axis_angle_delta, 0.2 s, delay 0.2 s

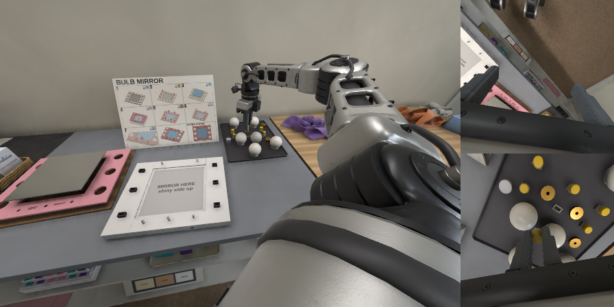R 448 -556 98, 1 -1 -100, 12 -99 1, 15. L 292 199 396, 0 0 -100, 0 100 0, 110. Base. Head -48 39. Camera 98 -63 430, 52 -57 -63, -74 -68 0

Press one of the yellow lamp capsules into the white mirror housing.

right position: -3.1 9.9 0.0; rotation: 0.26 0.51 -0.82 1.1; gripper: 0.0
left position: 0.0 0.0 0.0
base: 0.0 0.0 0.0
